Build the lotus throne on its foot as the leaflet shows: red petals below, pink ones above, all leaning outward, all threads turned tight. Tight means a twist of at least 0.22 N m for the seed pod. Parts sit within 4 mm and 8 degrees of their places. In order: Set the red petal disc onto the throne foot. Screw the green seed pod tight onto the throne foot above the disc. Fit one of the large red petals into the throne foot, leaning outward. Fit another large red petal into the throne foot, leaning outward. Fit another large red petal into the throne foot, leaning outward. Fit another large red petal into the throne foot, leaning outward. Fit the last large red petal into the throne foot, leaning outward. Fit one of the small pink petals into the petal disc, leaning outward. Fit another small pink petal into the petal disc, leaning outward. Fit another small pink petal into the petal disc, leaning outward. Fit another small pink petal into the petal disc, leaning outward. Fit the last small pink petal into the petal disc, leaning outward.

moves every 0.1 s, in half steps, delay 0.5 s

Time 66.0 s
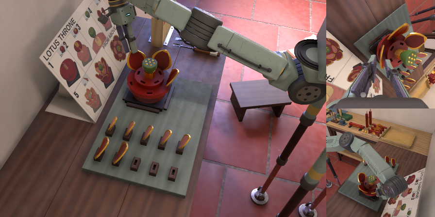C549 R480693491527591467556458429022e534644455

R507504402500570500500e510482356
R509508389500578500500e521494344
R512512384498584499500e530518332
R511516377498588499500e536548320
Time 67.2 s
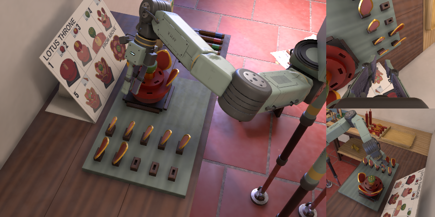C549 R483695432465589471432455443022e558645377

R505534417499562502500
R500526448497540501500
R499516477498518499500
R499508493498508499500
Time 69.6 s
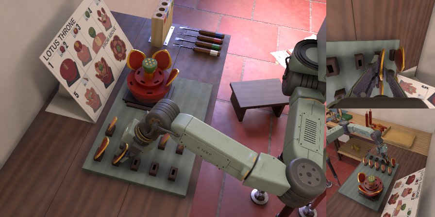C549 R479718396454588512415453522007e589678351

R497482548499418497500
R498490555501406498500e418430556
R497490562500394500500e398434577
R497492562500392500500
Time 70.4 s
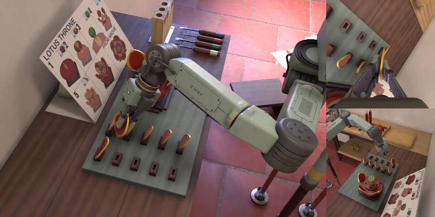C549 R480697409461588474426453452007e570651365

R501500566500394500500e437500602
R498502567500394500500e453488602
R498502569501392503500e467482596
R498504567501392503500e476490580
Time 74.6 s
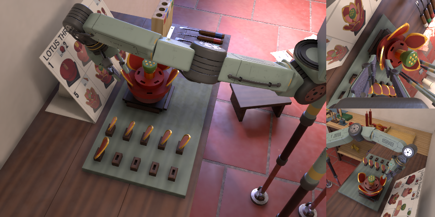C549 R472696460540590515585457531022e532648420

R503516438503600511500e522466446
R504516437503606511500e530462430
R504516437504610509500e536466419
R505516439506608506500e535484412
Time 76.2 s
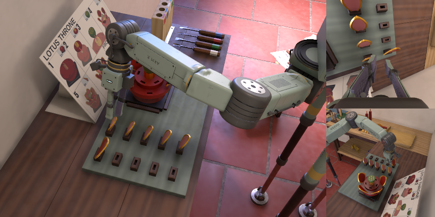C549 R471700415479594474442467426022e558650374

R497520471500558509500
R495514484500532504500
R497508496
R500504500500504500500
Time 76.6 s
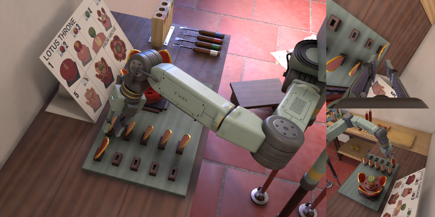C549 R472704403458591495410458489022e576662358

hold
R500500500
hold
R495510502
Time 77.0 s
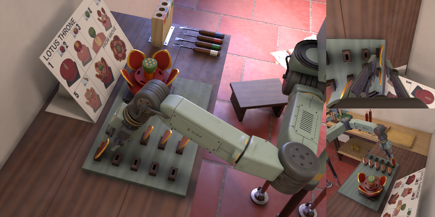C549 R471707398454588512415452522022e581670355

R489522503
R479538505
R474550507
R476548507
R482538504499498502478
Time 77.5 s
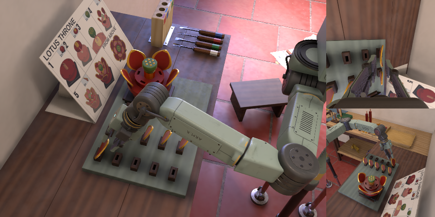C549 R471708398454588512415452523022e581670355

R489520503
R495508502
R498502499
hold
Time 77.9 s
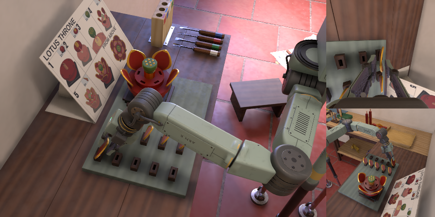C549 R467717399455588513415453523022e577675356

R500500500
hold
hold
hold
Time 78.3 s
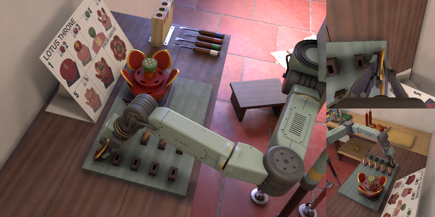C549 R465721399454588512415452522008e576676357

R500488500
R502472501
R504432500
R508408502502504501500
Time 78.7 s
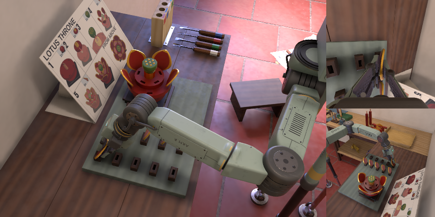C549 R465721399454588512415453523007e576676357

R516412517501514498500
R527432539498528499500
R543458568498548499500
R559480590499564497500
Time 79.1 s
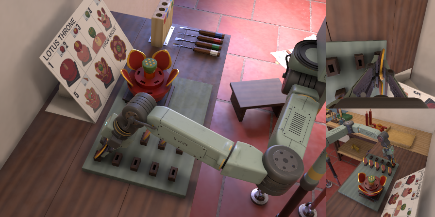C549 R465717399454588512415453522007e576672357

R565490604500576496500
R569492609499580497500
R572494613499582497500
R571498610497580496500
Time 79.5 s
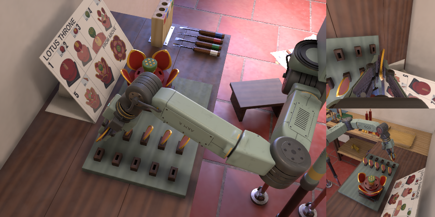C549 R470699405456588518419453535007e576667357

R563510599497572496500
R554522583498560499500
R535524554500540500500
R517518527501520498500
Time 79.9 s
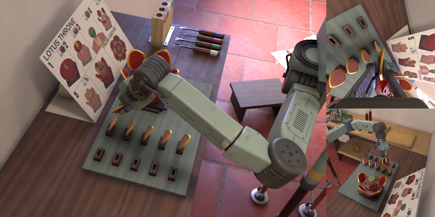C549 R484697428474589537450454574007e572671359

R508510511501508498500
hold
hold
hold
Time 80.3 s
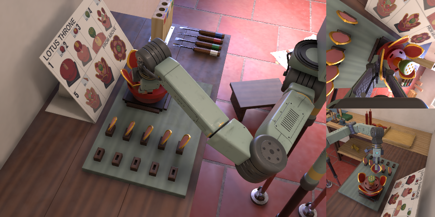C549 R497699447495590543491457590007e563674364

R499500497497500501500
R498500495496500500500
R500504496
R501508498
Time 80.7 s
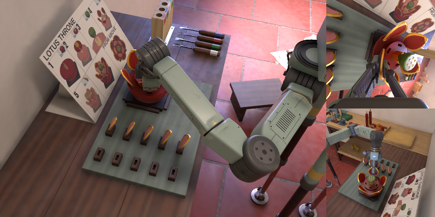C549 R498701449498590544496456590007e563675365

R500512500
R500512500
R500516500
R500520500
R498516499
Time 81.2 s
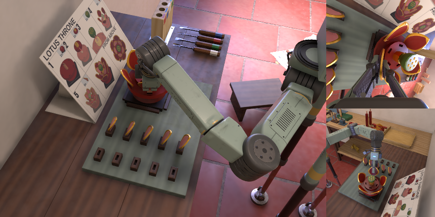C549 R498702449498591542496458591007e562675365

R498510499
R500506500
R500504500
hold
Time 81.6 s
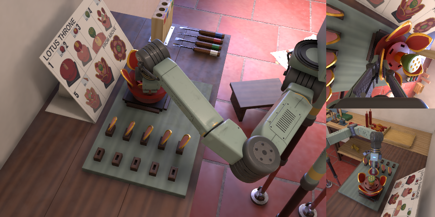C549 R498704449498591542496458591007e563676364

hold
R500502500500500500515
hold
R500502500
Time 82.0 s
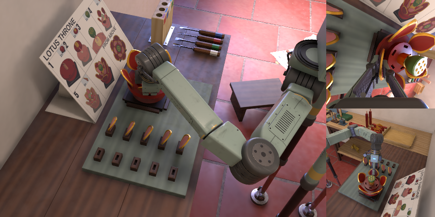C549 R498706449498591542496458591007e563678364

hold
hold
hold
hold
hold
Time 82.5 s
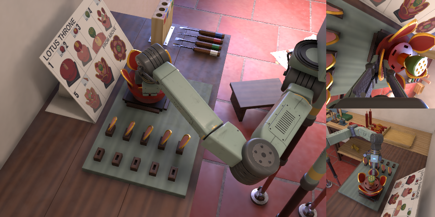C549 R498707449498591542496458590016e563678364

R500490496
R500476487
R502448471
R505424455499496502500
R513410441500488500500
R526414434498476499500
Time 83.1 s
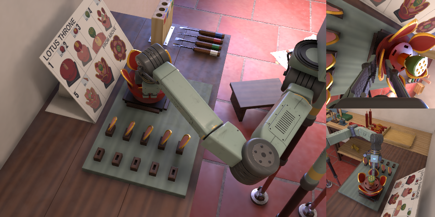C549 R498707449498591542496458591022e563678364

R546440429498454499500
R563472427498436499500
R576510429499424497500
R578540435499420497500e645496461
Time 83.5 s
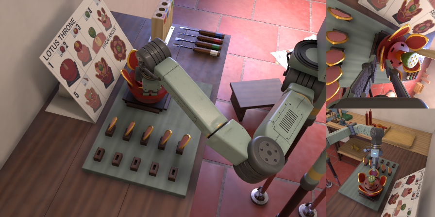C549 R499694441496591542494458591022e568671362

R578566437499418497500e653500472
R577580441499420497500e643508485
R568590448499428497500
R555584457501442498500
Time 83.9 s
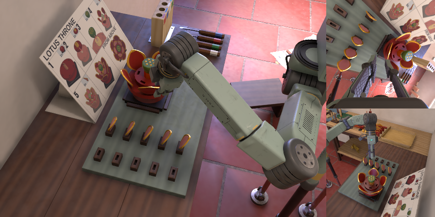C549 R510683426481591537460459582022e590666352

R533560472501462498500
R514532487499482497500
R505514496499494497500
hold
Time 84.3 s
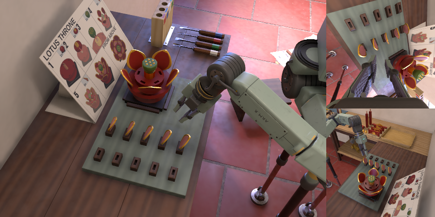C549 R525696414466592522423460550022e615666348

R500500500500500500500
hold
R498502499
R496510500
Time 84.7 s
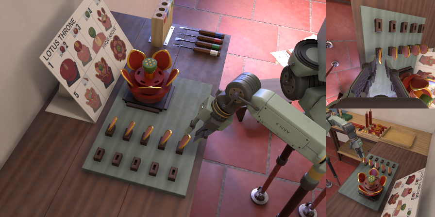C549 R533709407462592511412460524022e629670349

R490520502
R485536503
R483546502
R485542503499500502500
R487530502499500502478
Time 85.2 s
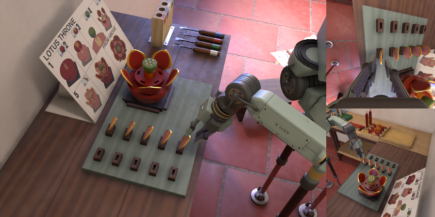C549 R533710407462592510411460524022e628670349

R492516502
R496506500
hold
hold
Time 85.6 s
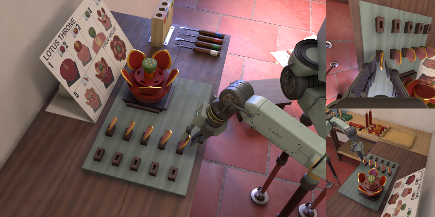C549 R530718408462592510411461524022e625674348

hold
hold
hold
R503490499
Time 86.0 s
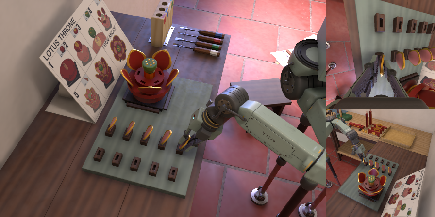C549 R528721408461592510412460524009e624675348

R504472500500498500500
R504434500
R505404503
R501404519500494500500
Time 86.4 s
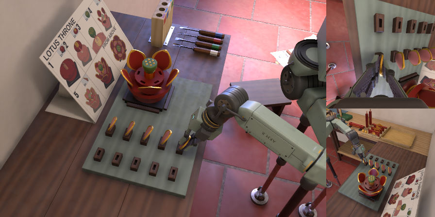C549 R528721408461592510412460524008e624675348

R492424541501488498500
R480442571499480497500
R472458596499474497500
R467468614501470498500e364418543
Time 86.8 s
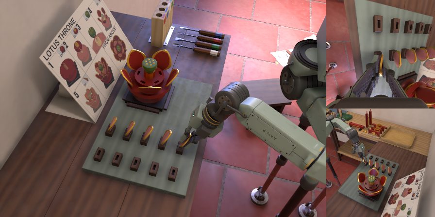C549 R528712408461592510411460524007e624668349

R465468622501470498500e332464549
R463468621501468498500e319488565
R464468619501468498500e330488586
R467468618501468498500e355480602
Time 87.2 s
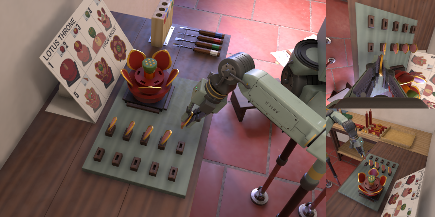C549 R526697419462592505409461514007e608651352

R469472619501468498500e374478614
R471490607501472498500e407476607
R474512588503478499500e437480589
R480540555502486501500e461498552
